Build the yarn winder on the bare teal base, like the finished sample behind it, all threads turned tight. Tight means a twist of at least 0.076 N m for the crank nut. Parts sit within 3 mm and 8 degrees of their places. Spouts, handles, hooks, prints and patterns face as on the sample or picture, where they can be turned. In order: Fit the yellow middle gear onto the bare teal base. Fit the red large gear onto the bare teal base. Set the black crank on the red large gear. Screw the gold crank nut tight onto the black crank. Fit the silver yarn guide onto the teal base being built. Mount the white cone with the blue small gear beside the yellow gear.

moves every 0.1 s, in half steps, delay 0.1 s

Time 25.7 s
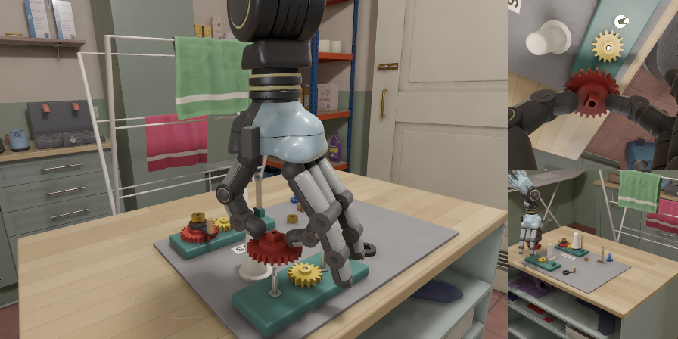C515 R504552341500600500586500448029t500471658i530594676m500524661r470595676e544396276

R500504498500500500500
hold
R500500502
hold
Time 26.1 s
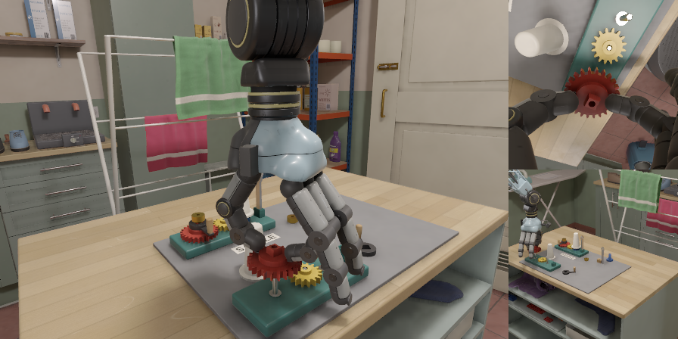C515 R504555341500600500585500448029t500471658i530594676m500524661r470595676e543398277

hold
hold
R502502500498504498500
R502506500
R502508500
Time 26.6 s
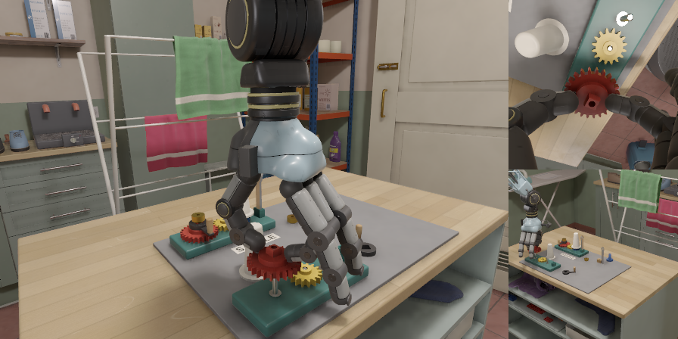C515 R504556341501600500585499447029t500471658i530594676m500524661r470595676e543399277

R500510500
R500510500
R500510500
R500510502
